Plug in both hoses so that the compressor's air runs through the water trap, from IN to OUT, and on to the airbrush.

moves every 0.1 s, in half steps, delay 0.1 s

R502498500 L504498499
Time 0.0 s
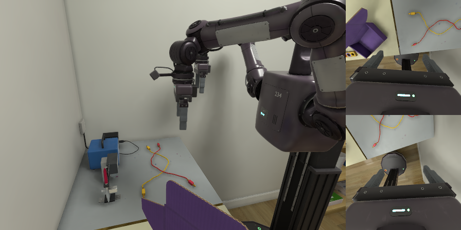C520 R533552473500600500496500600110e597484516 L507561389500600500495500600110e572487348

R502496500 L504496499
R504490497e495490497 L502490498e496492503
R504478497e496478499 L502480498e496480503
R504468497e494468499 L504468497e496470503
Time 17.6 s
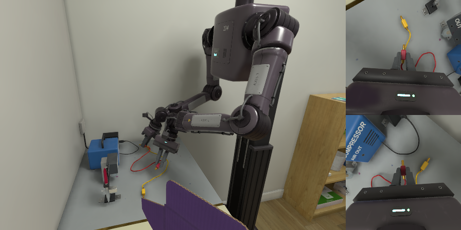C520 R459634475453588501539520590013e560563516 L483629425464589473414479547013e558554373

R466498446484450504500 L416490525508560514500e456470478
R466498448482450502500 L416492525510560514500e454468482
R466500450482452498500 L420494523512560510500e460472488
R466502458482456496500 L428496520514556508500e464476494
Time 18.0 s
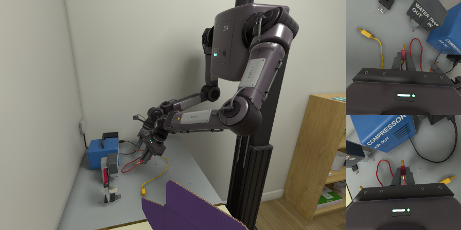C520 R451633463456586473503531595013e557563513 L464628430449586499446468578013e548547368

R468502466484460496500 L438500514516548506500e468478500
R476502476488470498500 L458500508512534504500e474484504
R486500488492482498500 L476498504508522504500
R496498496494492500500 L490498502504510502500
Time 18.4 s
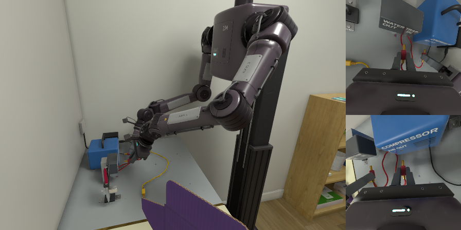C520 R445635456468583455479541589013e544562509 L452628432449583524474459588013e541542368

R502496500498498500500 L500498500502502500500
hold
hold
hold
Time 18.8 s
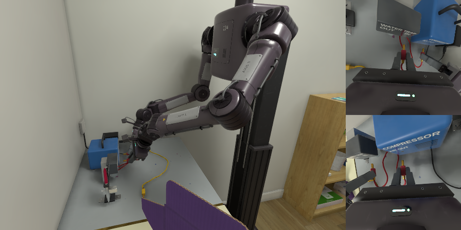C520 R445634456469583453478542588013e542562509 L451628432449582526477458588013e540542368

hold
hold
hold
hold
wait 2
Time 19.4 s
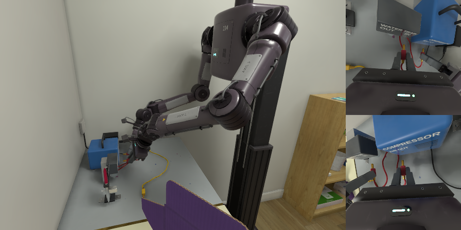C520 R444634456469583453478542588013e541562509 L451628433450582526477458588013e540542368

hold
R504498500 L504498500
hold
hold
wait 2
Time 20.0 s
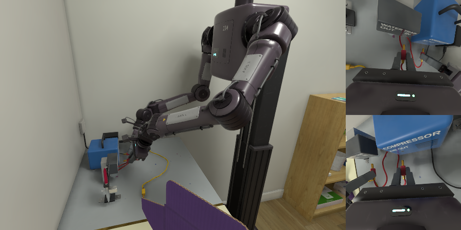C520 R445634456469583453478542588013e542562509 L451628432449582526477458588013e541542367

L500500500
L494500498500502502500
L488498494
L486498494
L484498494
